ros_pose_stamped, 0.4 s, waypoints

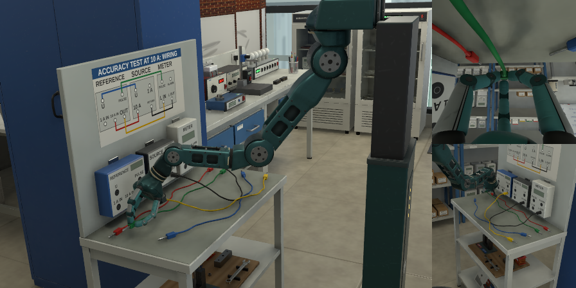R 588 334 856, 8 76 -64, -83 41 38, 10, tips 0 -14 151, 13 8 151, -10 6 151. Base. Camera -275 1485 1535, 42 -86 -30, -90 -43 -5
pose: {position: {x: 0.5875, y: 0.3339, z: 0.8555}, orientation: {x: -0.412, y: 0.808, z: 0.354, w: 0.229}}
gripper: {position: 0.0104}
thumb: {thumb_x: 0.0000, thumb_y: -0.0142, thumb_z: 0.1507}
index: {index_x: 0.0130, index_y: 0.0075, index_z: 0.1508}
middle: {middle_x: -0.0098, middle_y: 0.0056, middle_z: 0.1506}
base: {forward: 0.0000, left: 0.0000, turn_left: 0.000}

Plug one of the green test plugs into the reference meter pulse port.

pose: {position: {x: 0.5712, y: 0.3071, z: 0.9557}, orientation: {x: -0.213, y: 0.904, z: 0.300, w: 0.217}}
gripper: {position: 0.0000}
thumb: {thumb_x: 0.0000, thumb_y: 0.0025, thumb_z: 0.1417}
index: {index_x: -0.0088, index_y: -0.0054, index_z: 0.1366}
middle: {middle_x: -0.0096, middle_y: 0.0053, middle_z: 0.1504}
base: {forward: -0.0001, left: 0.0000, turn_left: 0.000}
